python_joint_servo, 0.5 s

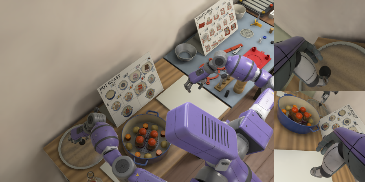R joints 146 103 -105 113 111 -70 -39, 391 -388 932, 0 0 -100, 67 74 0, 44, tips 15 17 125, 23 76 126, 6 76 125, -10 40 66. L joints 112 10 -83 41 43 -76 80, 737 159 820, 0 0 -100, -73 -69 0, 44, tips 15 -17 124, 24 -77 125, 6 -77 125, -10 -41 66. Torso joints 337. Base. Camera 86 533 2196, 35 -47 -81, -81 -59 -1
right.servo_j([2.554, 1.791, -1.825, 1.980, 1.940, -1.225, -0.678])
right.gripper.move(0.044)
right.move_thumb(0.015, 0.017, 0.125)
right.move_index(0.023, 0.076, 0.126)
right.move_middle(0.006, 0.076, 0.125)
right.move_ring(-0.010, 0.040, 0.066)
left.servo_j([1.949, 0.177, -1.452, 0.713, 0.744, -1.334, 1.399])
left.gripper.move(0.044)
left.move_thumb(0.015, -0.017, 0.124)
left.move_index(0.024, -0.077, 0.125)
left.move_middle(0.006, -0.077, 0.125)
left.move_ring(-0.010, -0.041, 0.066)
torso.move(0.337)
base.move(0.000, 0.000, 0.000)

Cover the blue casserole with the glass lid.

right.move_ring(-0.010, 0.040, 0.065)
left.servo_j([1.894, 0.142, -1.454, 0.633, 0.714, -1.255, 1.397])
left.gripper.move(0.045)
left.move_index(0.024, -0.076, 0.125)
left.move_ring(-0.010, -0.041, 0.067)
